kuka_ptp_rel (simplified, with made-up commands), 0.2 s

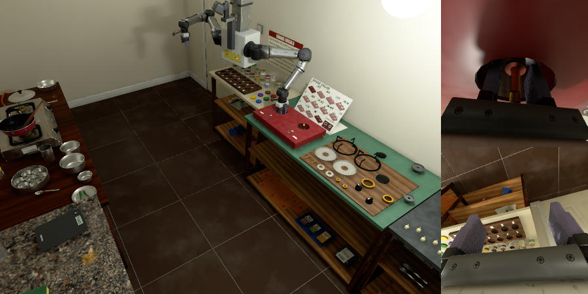R joints 68 124 -63 132 105 -89 28, 199 -530 1138, 0 0 -100, -29 -96 0, 94. L joints 78 123 -131 122 52 -45 -83, 80 585 834, 2 14 -99, -99 16 0, 36. Torso joints 371. Base. Camera 1812 1813 2165, -51 -59 -63, -75 66 -1

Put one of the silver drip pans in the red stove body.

L: PTP_REL {A1 -0.46, A2 0.27, A3 0.68, A4 0.33, A5 0.34, A6 -0.17, A7 -0.25}
L: GRIP(40.7)
